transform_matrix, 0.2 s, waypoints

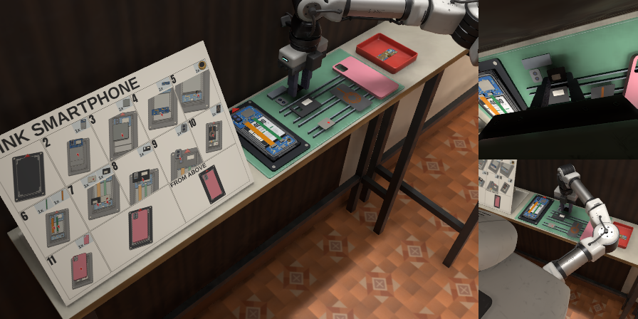R 768 124 28, 0 0 -100, 10 -100 0, 32. Base. Camera 94 782 783, 55 -40 -74, -58 -81 1
matrix: 0.995 0.095 -0.001 0.768 0.095 -0.995 0.003 0.124 -0.001 -0.003 -1.000 0.028; gripper: 0.032
base: 0.000 0.000 0.000

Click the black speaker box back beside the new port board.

matrix: 0.995 0.099 -0.002 0.747 0.099 -0.995 0.003 0.151 -0.002 -0.003 -1.000 0.038; gripper: 0.028
